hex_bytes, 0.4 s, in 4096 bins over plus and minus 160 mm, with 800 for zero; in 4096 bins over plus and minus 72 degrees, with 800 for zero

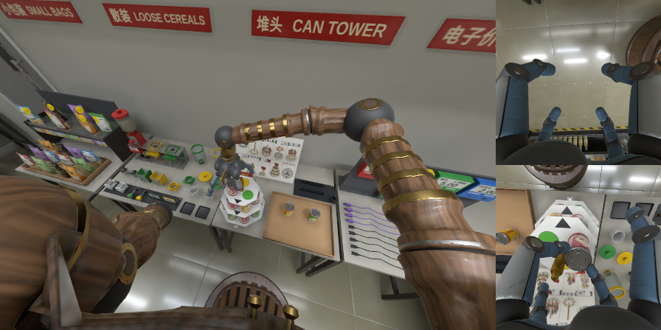R -75 667 453, 0 100 0, -54 1 84, 50, tips 0 -35 178, 116 0 177, 0 34 178, -116 0 177. L -747 903 143, 0 100 0, 89 0 45, 120, tips 0 70 179, 69 0 179, 0 -69 179, -69 0 179. Base. Camera 930, 0 76 65, 100 0 0

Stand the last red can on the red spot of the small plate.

60075C6F88057FF7D3A3C8007838028D280078E8028988097278007908037FE80480080080061F800800800800800800800800800800800800800800800
